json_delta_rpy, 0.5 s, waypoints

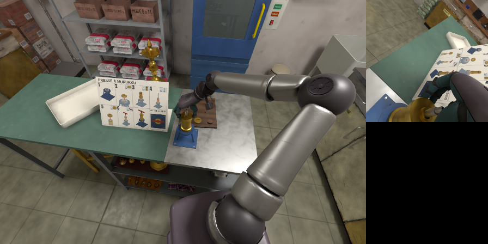R 529 74 200, 4 -1 -100, 11 99 -1, 51, tips 15 12 124, 24 77 125, 6 77 125, -10 42 56, -22 41 51. Base. Head -6 52. Camera 17 144 811, 61 -6 -79, -10 -99 0

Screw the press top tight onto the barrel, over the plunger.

{"arm": {"position": {"x": 1.4, "y": -0.6, "z": -1.4}, "rotation": {"roll": 0.0, "pitch": -0.4, "yaw": -56.4}, "grip": 0.38, "thumb": {"thumb_x": 1.6, "thumb_y": 25.3, "thumb_z": -4.2}, "index": {"index_x": -0.9, "index_y": -12.1, "index_z": -1.9}, "middle": {"middle_x": -0.2, "middle_y": -12.1, "middle_z": -2.9}, "ring": {"ring_x": -0.1, "ring_y": -0.5, "ring_z": 0.6}, "little": {"little_x": 0.7, "little_y": -0.8, "little_z": 0.7}}}
